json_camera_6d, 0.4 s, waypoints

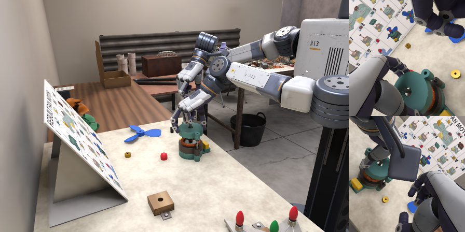R 62 -66 946, 2 93 38, -72 27 -63, 19, tips 17 23 107, 17 71 108, 7 44 74, -10 40 66, -21 39 59. L 52 39 847, 1 93 37, 99 -6 11, 77, tips 14 3 125, 24 -89 125, 6 -89 125, -10 -43 56, -22 -42 51. Base. Camera 462, -2 -92 -38
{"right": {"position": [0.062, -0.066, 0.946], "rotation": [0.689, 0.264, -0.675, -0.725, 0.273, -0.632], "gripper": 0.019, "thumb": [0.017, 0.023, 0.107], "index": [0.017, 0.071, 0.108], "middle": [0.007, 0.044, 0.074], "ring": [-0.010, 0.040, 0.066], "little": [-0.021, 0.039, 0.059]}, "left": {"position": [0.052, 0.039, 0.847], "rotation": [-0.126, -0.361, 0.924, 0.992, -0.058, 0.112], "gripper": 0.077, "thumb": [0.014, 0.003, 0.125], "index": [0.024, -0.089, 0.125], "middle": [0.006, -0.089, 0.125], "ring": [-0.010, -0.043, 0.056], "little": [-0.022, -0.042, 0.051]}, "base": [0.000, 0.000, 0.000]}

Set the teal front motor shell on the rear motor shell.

{"right": {"position": [0.062, -0.066, 0.946], "rotation": [0.689, 0.264, -0.675, -0.725, 0.273, -0.633], "gripper": 0.019, "thumb": [0.017, 0.023, 0.107], "index": [0.017, 0.071, 0.108], "middle": [0.007, 0.044, 0.074], "ring": [-0.010, 0.040, 0.065], "little": [-0.021, 0.039, 0.059]}, "left": {"position": [0.053, 0.046, 0.850], "rotation": [-0.126, -0.361, 0.924, 0.992, -0.058, 0.112], "gripper": 0.062, "thumb": [0.015, -0.015, 0.127], "index": [0.023, -0.081, 0.126], "middle": [0.006, -0.079, 0.124], "ring": [-0.010, -0.044, 0.055], "little": [-0.022, -0.042, 0.051]}, "base": [0.000, 0.000, 0.000]}
